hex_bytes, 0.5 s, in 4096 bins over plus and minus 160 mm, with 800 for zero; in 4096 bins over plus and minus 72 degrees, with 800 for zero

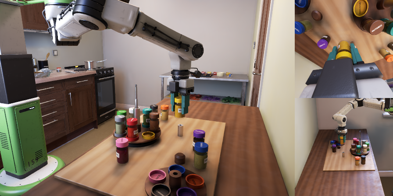R 125 230 742, 1 100 0, -65 1 76, 41. Base. Camera 386, 0 24 97, 100 1 0

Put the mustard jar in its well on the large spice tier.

C0AB50943800800800AA7800800800
